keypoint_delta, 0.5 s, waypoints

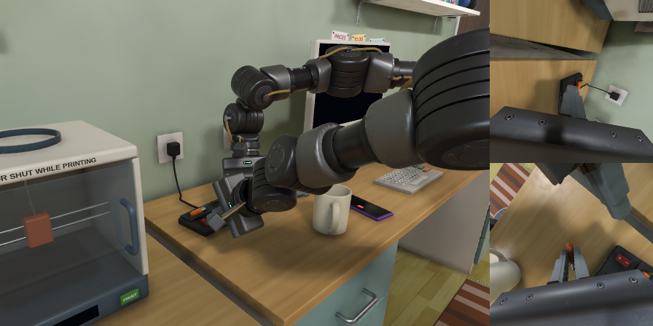R 18 352 702, 9 93 -36, -99 5 -12, 12. L -59 339 636, -53 61 59, -40 -79 46, 0. Camera 1183, 1 32 95, 100 -2 0

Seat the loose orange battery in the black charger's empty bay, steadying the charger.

R467491586442508511469506536 L510537603491490501494498498
